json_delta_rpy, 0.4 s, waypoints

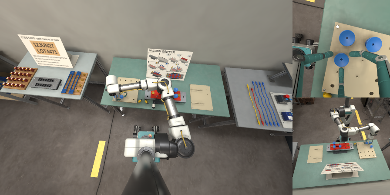R 455 252 54, 0 0 -100, 93 -37 0, 49, tips 0 -31 200, 27 16 199, -27 16 199. Base. Camera 102 0 956, 36 1 -93, 1 -100 0

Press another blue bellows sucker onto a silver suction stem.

{"arm": {"position": {"x": 0.6, "y": -0.3, "z": -5.3}, "rotation": {"roll": 0.1, "pitch": 0.0, "yaw": 0.0}, "grip": 0.25, "thumb": {"thumb_x": 0.0, "thumb_y": 6.0, "thumb_z": 0.0}, "index": {"index_x": -3.5, "index_y": -2.5, "index_z": 1.0}, "middle": {"middle_x": 3.5, "middle_y": -2.5, "middle_z": 1.0}}}
